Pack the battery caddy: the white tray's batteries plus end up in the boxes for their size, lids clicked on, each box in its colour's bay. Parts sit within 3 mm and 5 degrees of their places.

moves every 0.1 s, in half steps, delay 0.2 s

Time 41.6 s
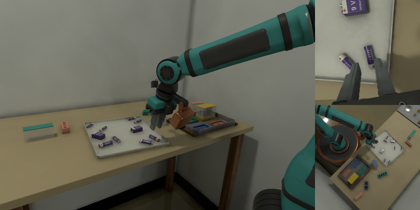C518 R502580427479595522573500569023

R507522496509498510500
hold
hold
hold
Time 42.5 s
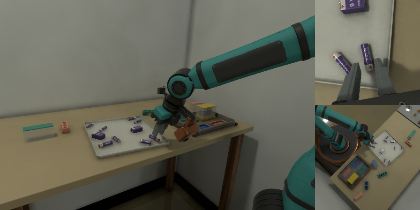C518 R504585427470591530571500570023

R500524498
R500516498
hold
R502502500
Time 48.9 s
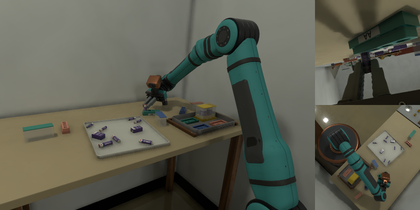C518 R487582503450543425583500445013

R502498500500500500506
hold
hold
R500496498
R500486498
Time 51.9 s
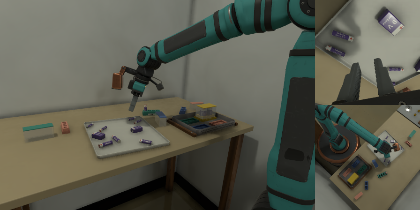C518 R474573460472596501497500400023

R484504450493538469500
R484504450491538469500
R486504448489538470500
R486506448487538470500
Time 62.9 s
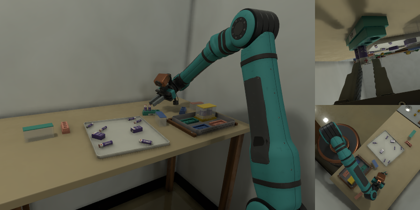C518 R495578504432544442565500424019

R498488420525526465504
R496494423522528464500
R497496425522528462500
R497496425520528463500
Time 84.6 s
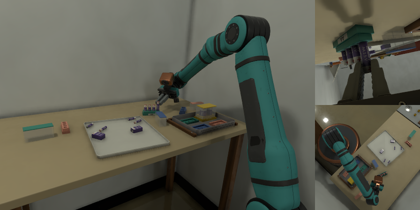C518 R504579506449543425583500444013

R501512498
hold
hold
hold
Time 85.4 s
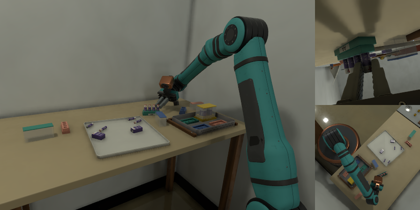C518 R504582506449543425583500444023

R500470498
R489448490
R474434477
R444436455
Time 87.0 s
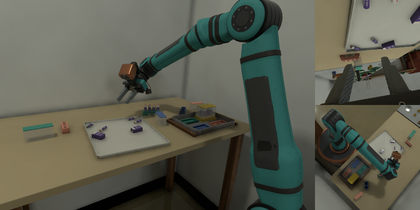C518 R459568471453564439578499438045

R392502414534514471500
R392504416534516471500
R392506416534514470500
R394506414532514470500
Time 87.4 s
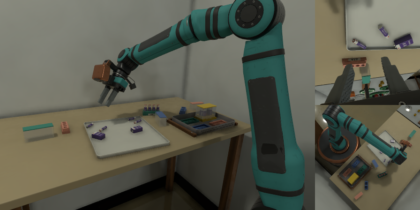C518 R441569458461582457573499432045

R392508414530514470500
R394508416530514468500
R394512416530514468500
R395514418530514468500
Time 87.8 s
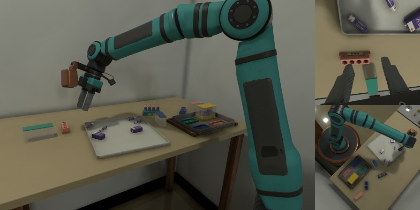C518 R423570444475594476567499426045

R397516419526512469500
R409520427521510475500
R424522438514508482500
R444520453508504490500
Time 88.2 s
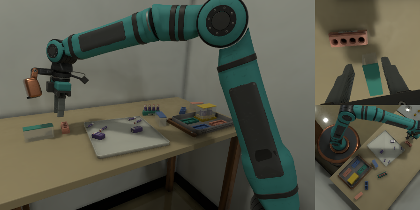C518 R406573430492599493561500421045

R464518467
R482512484
R492506492500500500500
hold
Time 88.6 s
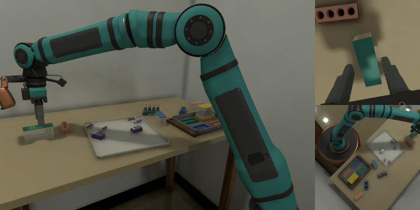C518 R395577422500600500559500419045

hold
hold
hold
hold
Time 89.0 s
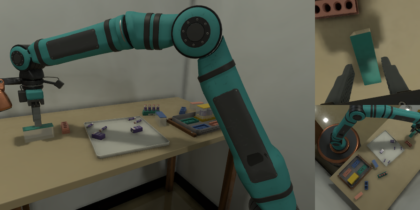C518 R394578421500600500559500419045

R504496499
hold
R504494499
hold
R504496499
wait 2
R502506500
R502516501
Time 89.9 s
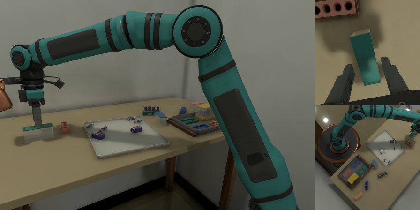C518 R394578421500600500559500419045

R502528501
R502534500
R504532499
R504528499
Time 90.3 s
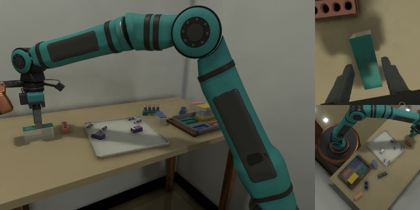C518 R394582421500600500559500419045

R502520500
R502512500
hold
hold
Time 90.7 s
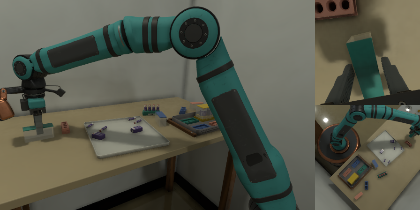C518 R394586421500600500559500419045

hold
R501498498502500500476
hold
hold
hold
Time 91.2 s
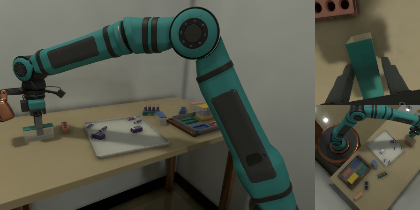C518 R394587421500600500559500419041

hold
hold
R502484500
R505470503
R520450514
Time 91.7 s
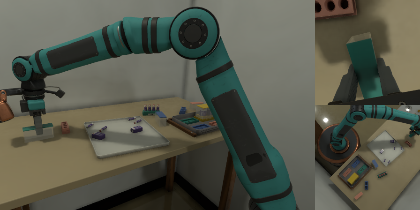C518 R394587421500600500559500419030

R537436528
R562432547
R583436565
R599448580
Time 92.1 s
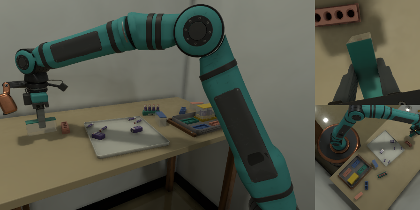C518 R397580424500600500559500419030

R608458586500502500500
R611466587500506500500
R613472589500510500500
R613476589500514500500
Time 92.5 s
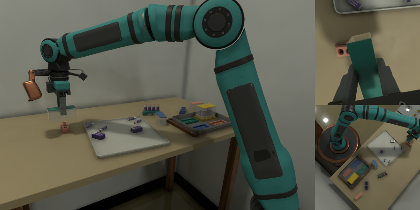C518 R413572437500600500558500419030

R613478591502516500500
R613482591502518500500
R615486590501518498500
R615488588500520498500
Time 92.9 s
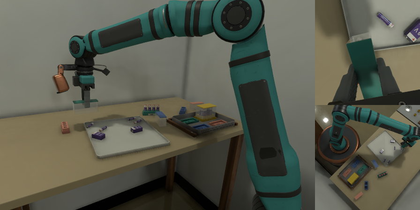C518 R431568451500600500552500415030

R615490588500520498500
R613492591502520500500
R613494591502518500500
R613496591502518500500
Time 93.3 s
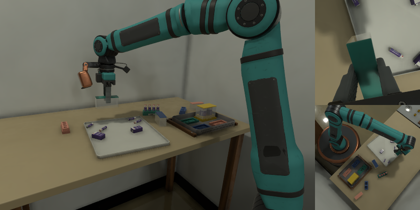C518 R452567468500600500541500409030

R615498590501518498500
R615500590501518498500
R613504591501518498500
R613506589500518500500
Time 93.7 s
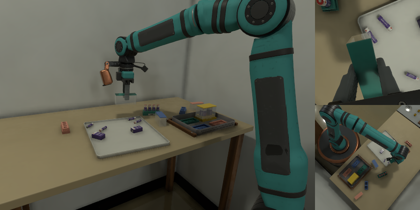C518 R467567482500600500533500405030

R609508588500518500500
R598512578502514500500
R583514567502510500500
R560516548
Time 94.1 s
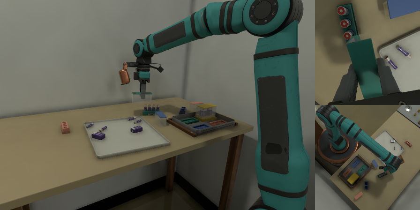C518 R485568496500600499523499403030

R542516531
hold
hold
R504500501
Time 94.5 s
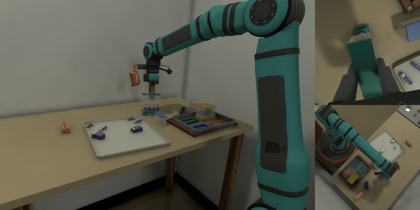C518 R495571504500600500520500402030

hold
hold
hold
R502510500500502500500
R504526499
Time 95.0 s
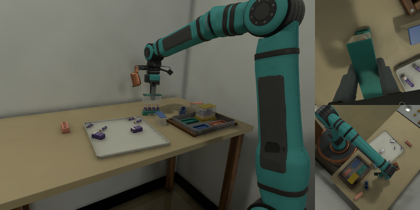C518 R496572505500600500520500402030

R504540499
R504546499
R502540500
R502532500
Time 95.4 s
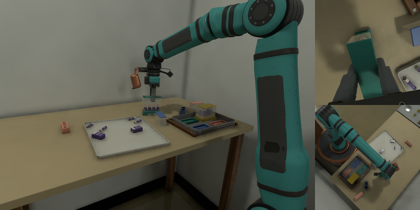C518 R496575505501600500519500402030

R502524500
R501522498
R501520498
R501522498
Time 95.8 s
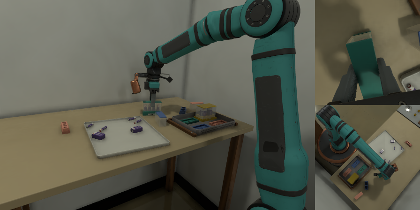C518 R496581505501600500519500402031

R502516500
R502518500
hold
hold
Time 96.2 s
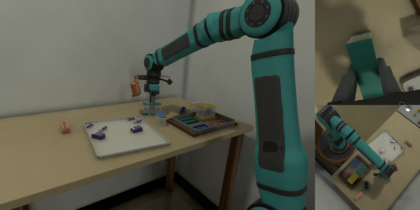C518 R496584505500600500519500402032

hold
R502508500
R502500500
R502488500
R502478500
R502474500
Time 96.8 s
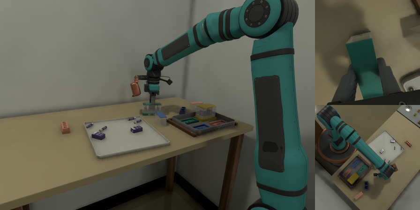C518 R496584505500600500519500402032

R503474497
hold
R502490500
hold
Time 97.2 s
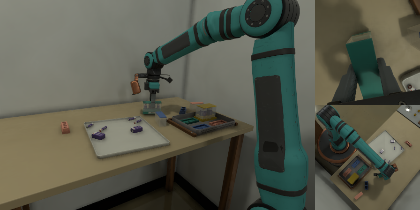C518 R496581505501600500519500402032

hold
hold
R501484498
R503470497
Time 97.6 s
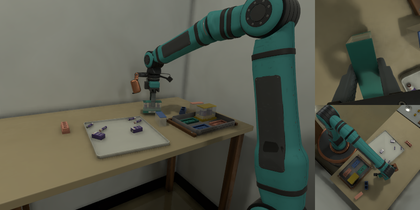C518 R496580505501600500519500402032

R509448494
R520434489
R551436474
R586448455500494500500
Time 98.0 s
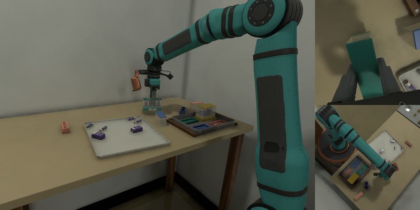C518 R497576504501600500519500402032

R612466441500484500500
R622478435500470500500
R626490434500462500500
R626500434500458498500
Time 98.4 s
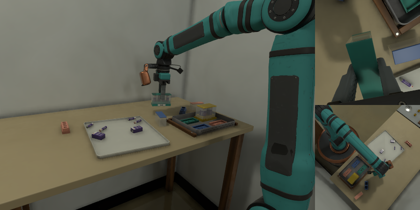C518 R510568498500600500524500403032

R624510434500458498500
R619520438500460498500
R595534447500468498500
R569544461500478498500
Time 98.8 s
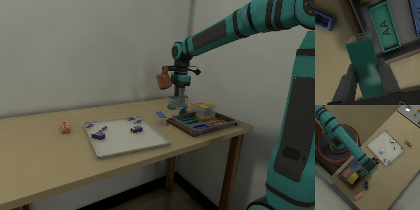C518 R530569487500600501546501411032

R538546479
R518538490
R507522494500498500500
R503510497
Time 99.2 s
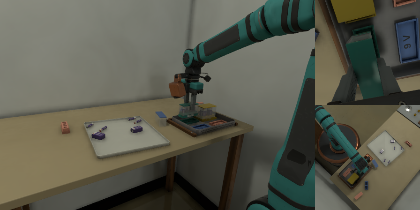C518 R541576482501600500556500417032

hold
hold
hold
hold
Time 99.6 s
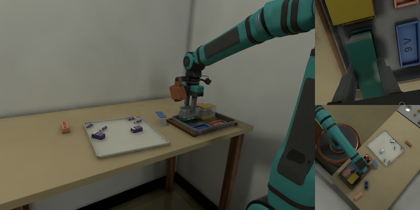C518 R541578481501600500556500417032

hold
hold
R500498498
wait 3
R500502498
R500510498
R500516498
R500518500
R502518500
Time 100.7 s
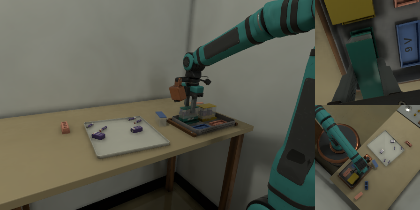C518 R541579481501600500556500417032

R502514500
R501510498
R500506498
hold
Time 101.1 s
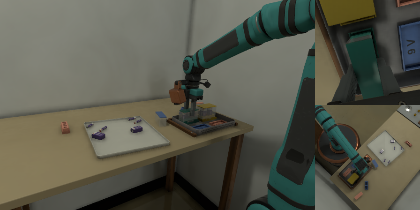C518 R541582481501600500557500418032

hold
hold
R502500500500500500511
hold
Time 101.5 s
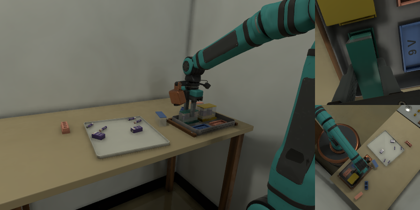C518 R541583481500600500557500418032

hold
hold
R500492498
R500480498
R495460497502500500500
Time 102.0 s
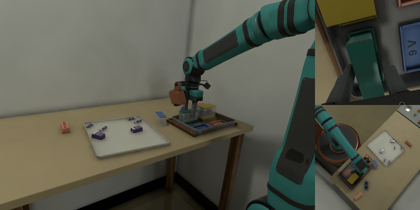C518 R541583481500600500557500418043

R487438495501498498500
R463432490506494492500
R428440484511486485500
R397458479517480477500
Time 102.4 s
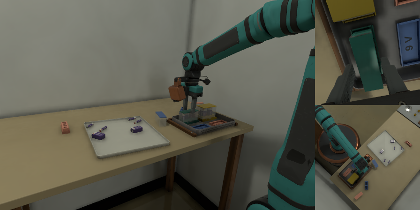C518 R540577481501600501557500418043

R377478475521476475500
R369494473525474474476
R366506471525474474500
R366514471527474475500
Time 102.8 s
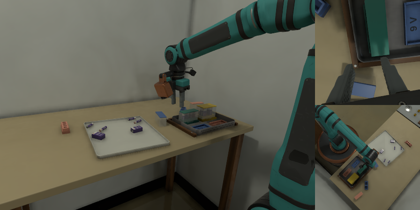C518 R524570478513599511566500425043

R366522471527474475500
R370530473524476480500
R372536472519482485500
R385544475512488491500
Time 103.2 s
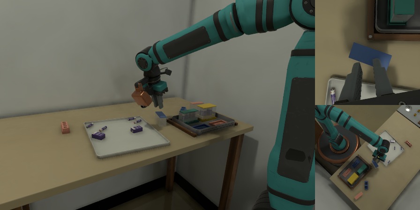C518 R502573473525593528576500435019

R402548477
R429546486
R457540490
R478528495
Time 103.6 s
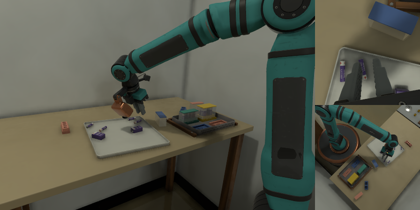C518 R483581469528589537580499440019

hold
hold
R502500500
hold
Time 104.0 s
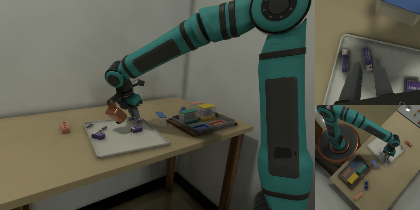C518 R479585469528589537580500440019

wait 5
R504506499
R504514499
R502522500
R502522500
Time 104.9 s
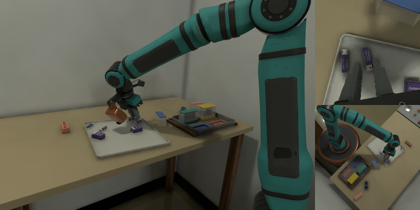C518 R479586469527589536580500440019

R502518500
R502512500
hold
hold
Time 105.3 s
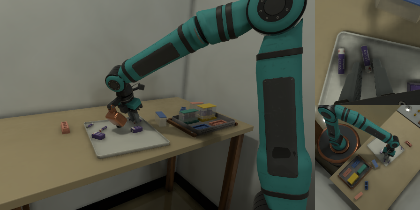C518 R479590469527589536580500440019

hold
R502498500500500502481
hold
hold
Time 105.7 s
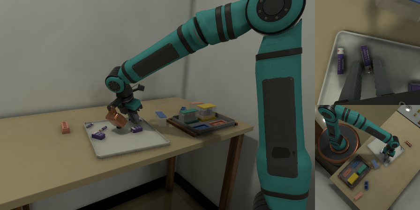C518 R479591469527589537580500440019

hold
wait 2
R501484498
R500470498498500500500
R484452493493498504500
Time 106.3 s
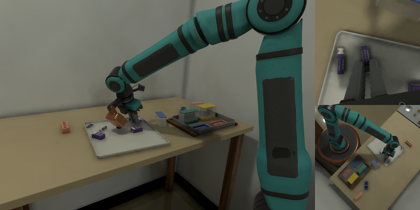C518 R479591469527589537580500440009

R467444489488498509500
R447446486477498518500
R436456482469498524500
R432466481463498527500
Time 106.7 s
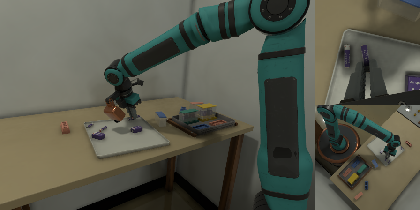C518 R475584468524591533581500441009

R430472479460496530500
R430476479460496530500
R428478480460496530500
R427482478458498530500
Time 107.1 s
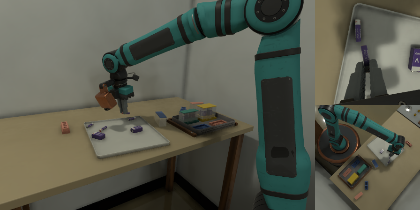C518 R463578464508599511582500442009

R425484478458498530500
R426484480458498530500
R426488480458496530500
R426488480458496530500
